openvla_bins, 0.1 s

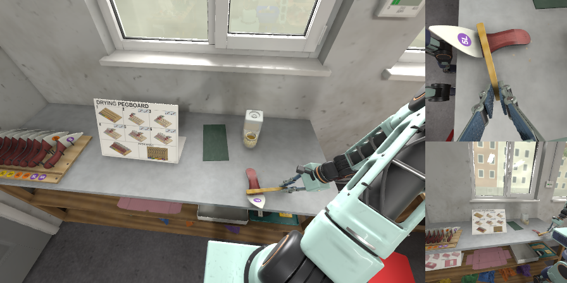R 322 207 776, -40 47 79, -8 -87 48, 13. Base. Head 6 49. Camera 762, 0 -66 -75

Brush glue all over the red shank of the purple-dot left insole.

132 128 129 128 128 128 17 128 128 128 128 128
